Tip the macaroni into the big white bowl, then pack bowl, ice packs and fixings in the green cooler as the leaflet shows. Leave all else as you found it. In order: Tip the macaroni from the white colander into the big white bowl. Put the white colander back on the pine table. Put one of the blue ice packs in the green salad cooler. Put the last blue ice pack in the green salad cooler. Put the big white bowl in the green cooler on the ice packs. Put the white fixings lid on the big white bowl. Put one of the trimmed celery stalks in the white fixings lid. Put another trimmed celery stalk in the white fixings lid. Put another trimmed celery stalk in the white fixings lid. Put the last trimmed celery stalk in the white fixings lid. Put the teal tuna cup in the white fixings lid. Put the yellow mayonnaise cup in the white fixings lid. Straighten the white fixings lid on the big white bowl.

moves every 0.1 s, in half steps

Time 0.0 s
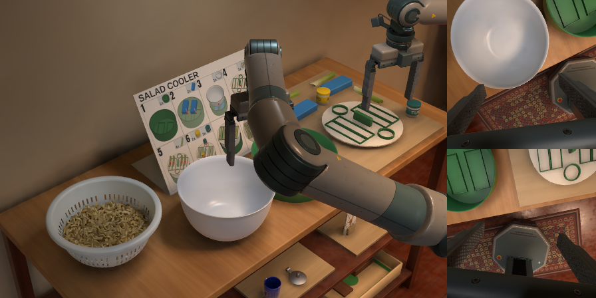C536 R619727613500600500592500539128e702673627 L529729553500600500592500539128e537669469

R504500499 L504500499
R504496499 L504496499
R504486499e495484498 L504484499e501480504
R502468499e495466498 L502468499e500464504
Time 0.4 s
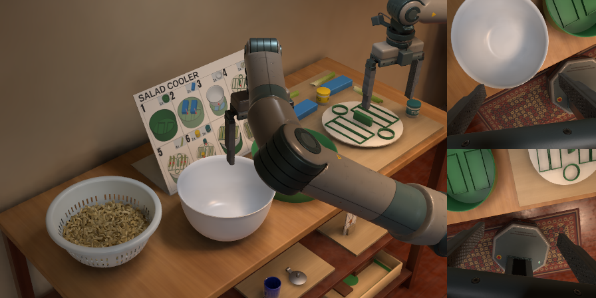C536 R619725613500600500592500539128e702672626 L529727553500600500592500539128e537668469

R501450497e495450498 L502450499e501448504
R503438497e496442495 L504438499e504440505
R503440497e496444495 L504438499e504440505
R504444499e497446497 L504442499e502442506
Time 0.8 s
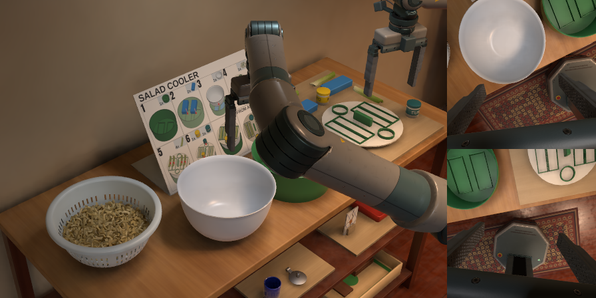C536 R619715612500600500592500539128e702663626 L529717553500600500592500539128e537659469

R504450499e496448500 L502450499e500446504
R502450499e496446500 L502448499e500444504
R504448499e497444499 L504446499e501442504
R504448499e497446499 L504446499e501442504
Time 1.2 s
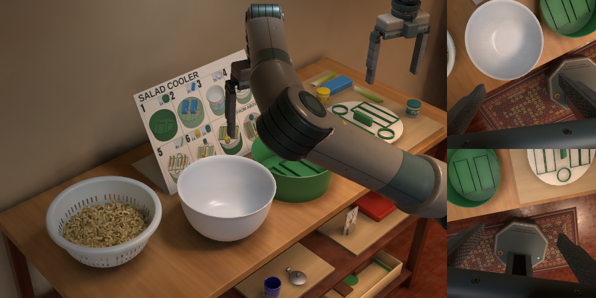C536 R619706613500600500592500539128e702654626 L529707553500600500592500539128e537650469

R504456499e498450501 L503454497e500446504
R504470499e496462501 L504470499e497460503
hold
hold
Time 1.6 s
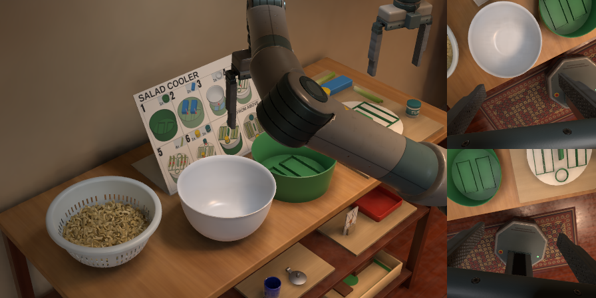C536 R619701612500600500592500539128e702647627 L529703553500600500592500539128e537643469

hold
hold
hold
R504500499
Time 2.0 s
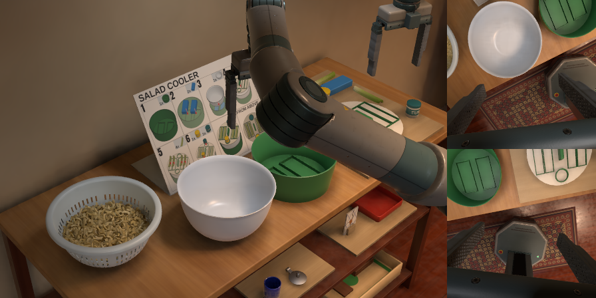C536 R619701612500600500592500539128e702647627 L529702553500600500592500539128e537643469

B502503504
B508511515
B517523531
B525535546
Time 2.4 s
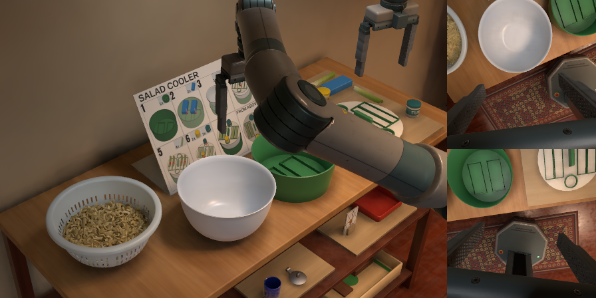C536 R606700610499600500589501545128e690647629 L520701545499600500589501545128e533643463

B530544557
B532548562
B532548563
B530545559
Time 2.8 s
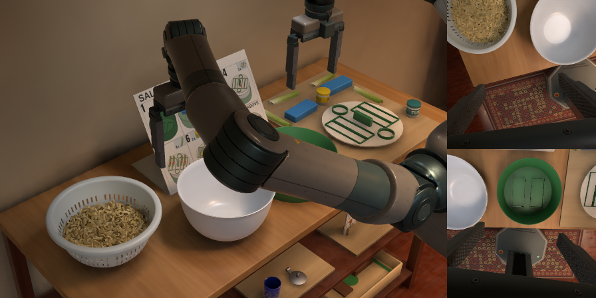C536 R558702597501600500580499561128e644647631 L485704518501600500580499560128e518643440

B525537551
B518527537
B509514518
hold
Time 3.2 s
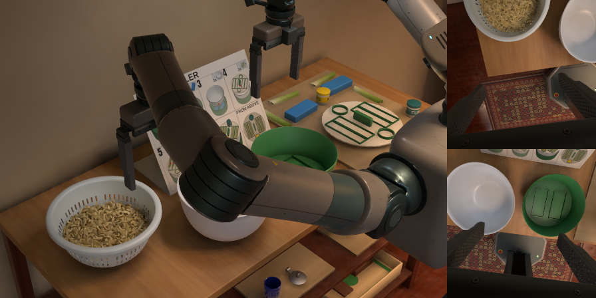C536 R541701589501600500574500567128e618644629 L475703503500600500574500567128e514643421

hold
L500502489
hold
hold
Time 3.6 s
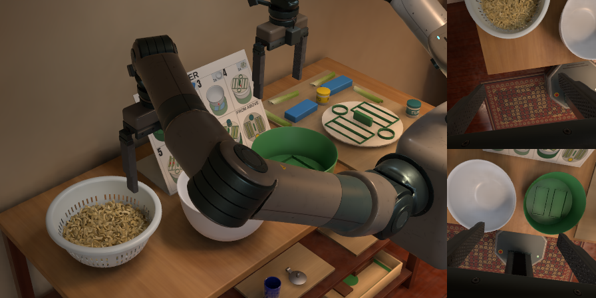C536 R541701587500600500574500568128e617644628 L476703502500600500574500567128e514644420

hold
hold
hold
hold
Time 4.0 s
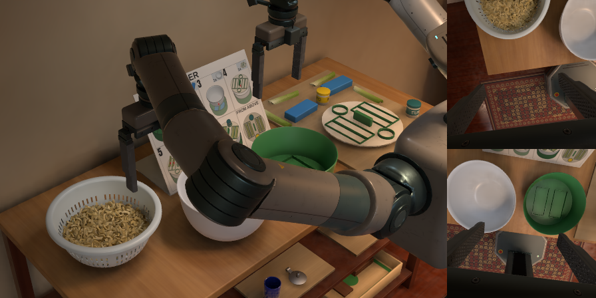C536 R541701588500600500574500567128e617644628 L476702502500600500574500567128e514644420

hold
hold
R504502500 L504502499
L503500497
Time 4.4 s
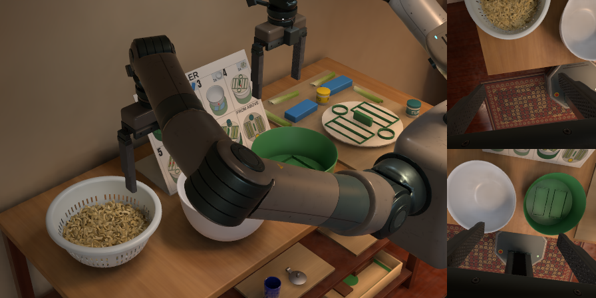C536 R541701588500600500574500568128e617644628 L475703502500600500574500567128e514644420

L501498491503498501500
L494496485503496501500
L486496480504494500500
L479494474506492500500e487498518
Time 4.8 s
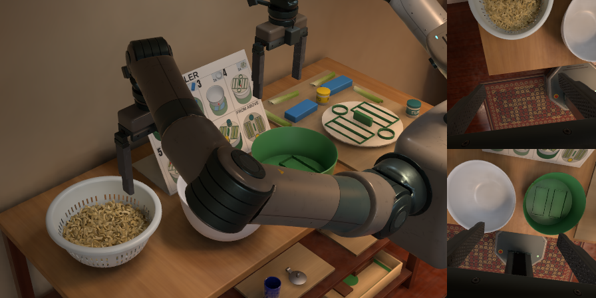C536 R541701588500600500574500567128e617644628 L473702500500600502572499569128e514646419

L475494469509490501500e490500512
L473494461509488501500e492504507
L469494456511486500500e491510504
L464496450512484498500e488514502
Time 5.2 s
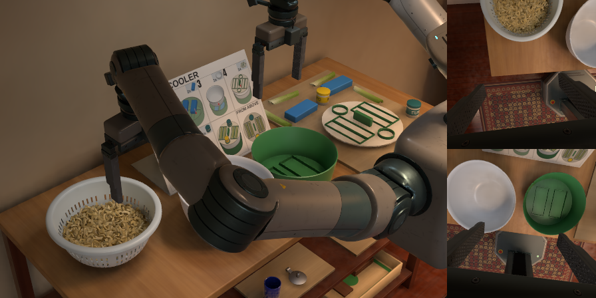C536 R541701588500600500574500568128e617644628 L468702494500600508567494574128e515650413

L462500444512484498500e489518498
L460504440512484498500e488522496
L459508436515482499500e487526494
L458514435516482496500e487530494
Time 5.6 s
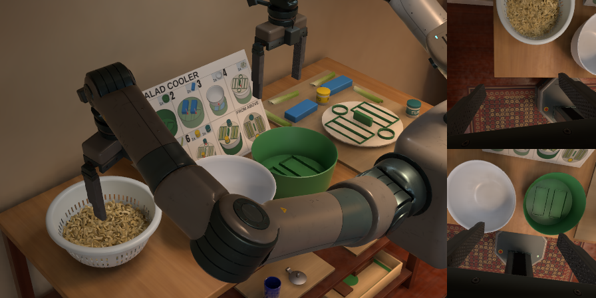C536 R541701588500600500574500568128e617644628 L459702484500599517559486579128e516658407

L458520433516482496500e486530497
L458528433515482494500e483534500
L458534435515482494500e479538501
L458542441514484492500
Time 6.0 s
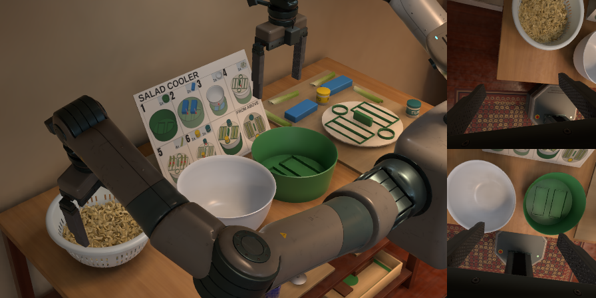C536 R541701588500600500574500568128e617644628 L451707474502596527550475583128e516668401

L461550446514484492500
L462556455514486492500e461562515
L464562462514488491500e449578524
L466566472514490491500e439590531
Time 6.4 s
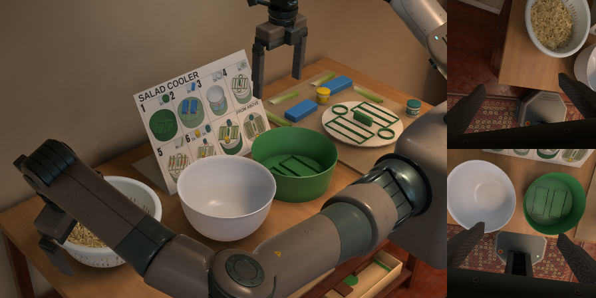C536 R541701588500600500574500568128e617644628 L442717466505593537541464584128e515677399

L468572482513492489500e434596540
L468572495511494489500e432600547
L471572507509496490500e425606556
L472570517509498490500
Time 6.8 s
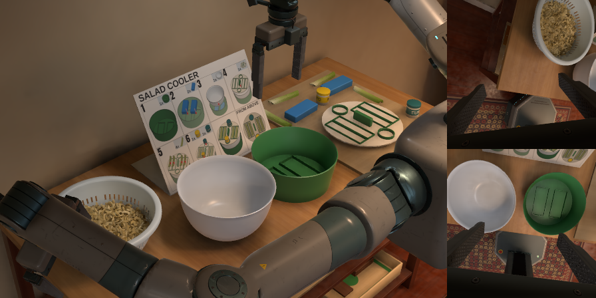C536 R541701588500600500574500568128e617644628 L435728465510589545535455582128e510687401

L472566528509500490500
L472560534507502491500
Re481520501 L474552540505502492500e423586591
L476546545503504492500e426574594
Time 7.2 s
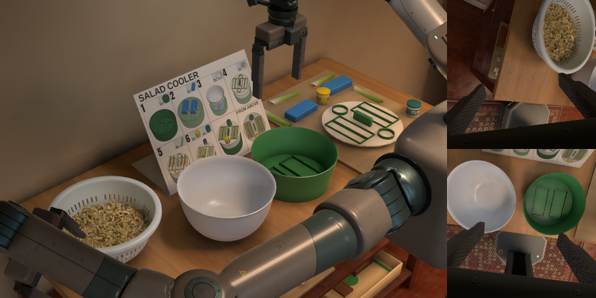C536 R541701588500600500574500568128e617644628 L429738471516586549532449580128e502698408

L477536552504504494500e429558600
L476528556503506497500e431546605
L480520555501506497500e436532603
L482514554499506498500e441520604
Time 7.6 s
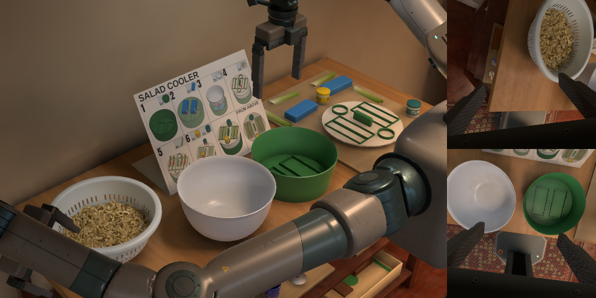C536 R541701588500600500574500567128e617644628 L424743481521584550533446578128e494704419

L484506553497506499500e442512607
L483498551e447502603
L484492549496504501500e448494605
L487486545496504501500e456488600
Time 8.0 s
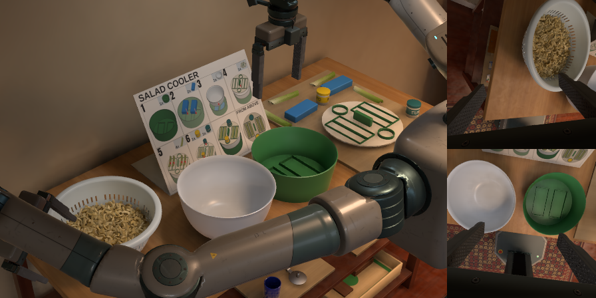C536 R541701588500600500574500567128e617644628 L420743490523585547535448578128e489704429

L490484542496506501500e459486601
L491480538497504503500e463484600
L491480533497504503500e468480596
L493478528497504503500e469476593
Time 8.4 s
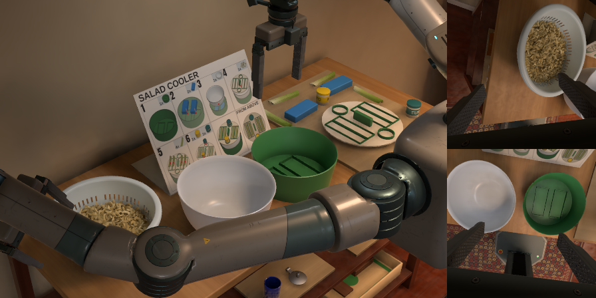C536 R541701588500600500574500567128e617644628 L418739496523586545538450578128e485701437

L497478525497502503500e472476585
L498478522497502503500e476478584
L500482517497502503500e478482579
L501484515497502503500e480482576
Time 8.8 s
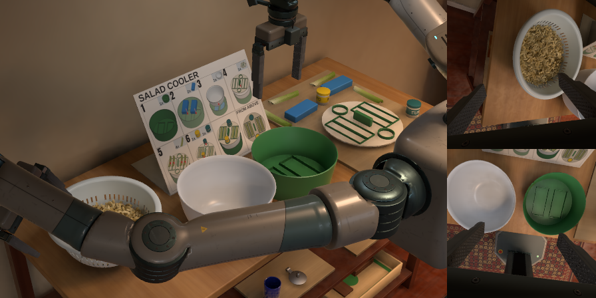C536 R541701588500600500574500567128e617644628 L416735500523588543540452578128e483697442

L502488510e481484574
L503492507
hold
L507498502
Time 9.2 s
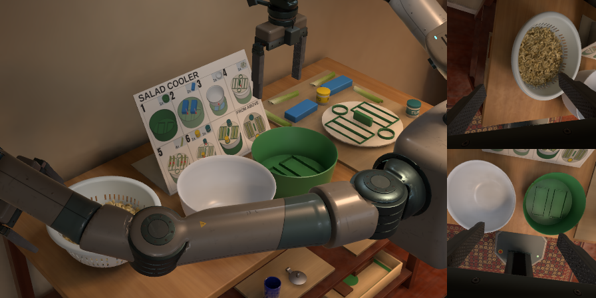C536 R541701588500600500574500567128e617644628 L416734501522588542540453578128e483696444

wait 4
L511502500
hold
L511500500
L509500501
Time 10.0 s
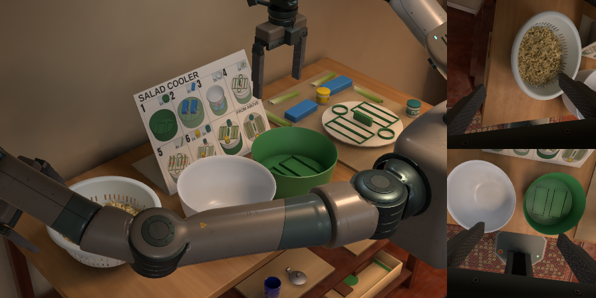C536 R541701588500600500574500568128e617644628 L416734501522588542540453578128e483696444

hold
hold
R520508520 L508514503501500502460
R538514543500502500500 L509530507501500502460
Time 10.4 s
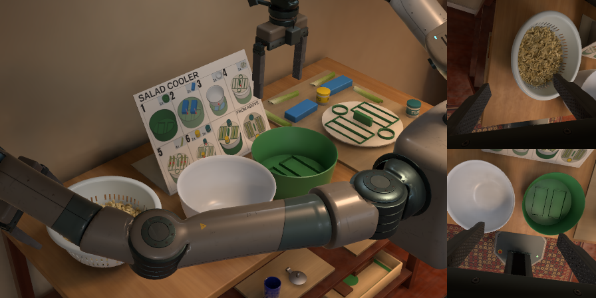C536 R543702590500600500574500568128e618644629 L416735501522588542541453578095e483696443

R559524572500504500500 L513550512501500502460
R575528591500504500500 L515562516501500502460
R584534605500506500500e575548574 L513566517500500500460
R589536612500506500500e585550573 L512560515500498500500
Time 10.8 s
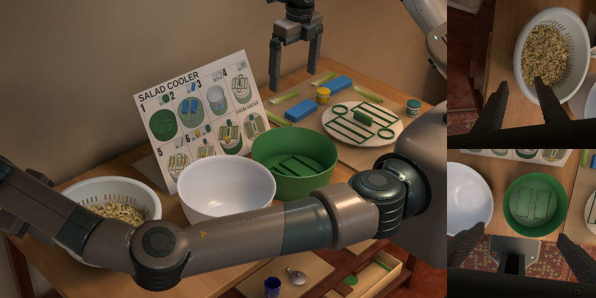C536 R555707606500600500576500565128e631649640 L417745504522588542541453578046e484701441

R590536614500506500500e587552567 L511548511
R592536615500504500500e587556561 L509536507
R592536615500506500500e587558555 L508522503501500502500
R592538615e584560547
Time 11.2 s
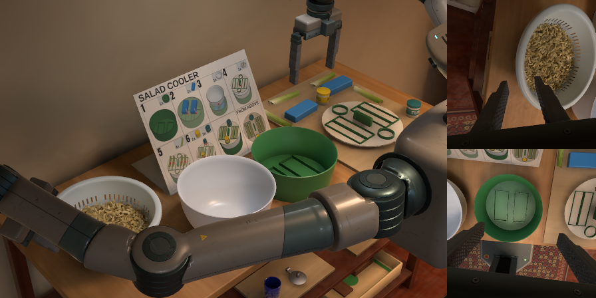C536 R570713626500600500578501563128e650655651 L418751506522588542541453578046e484703439

R591538615502506499500e581558540
R591538615502506499500e579560534
R591536615502506499500e573558528
R592536615499506498500e570556523
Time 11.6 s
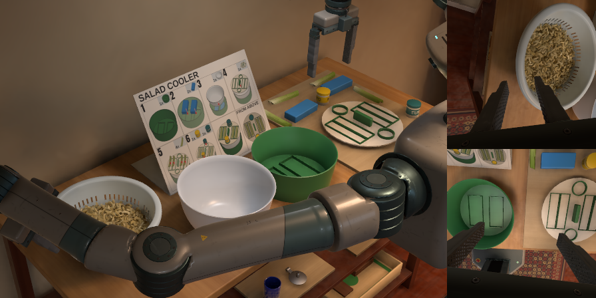C536 R585719647500600500580500560128e669664658 L418751506521588542541453578046e484704439

R593536617500506500500e567554518
R593538617500506500500e561552513
R593538617502506499500e553548510
R591538615502506499500e543544507
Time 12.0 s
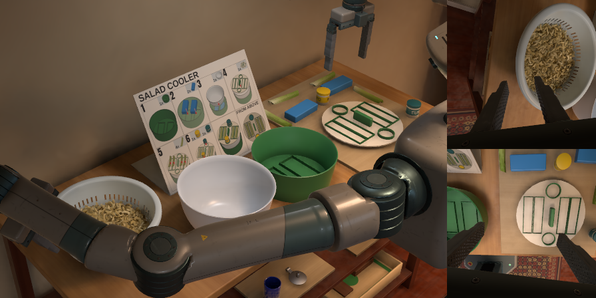C536 R600726667500600499582501558128e686672659 L418751506521588542541453578046e484704439

R590536614
R586534609502504499500
R578532599502504499500
R569528587502506499500
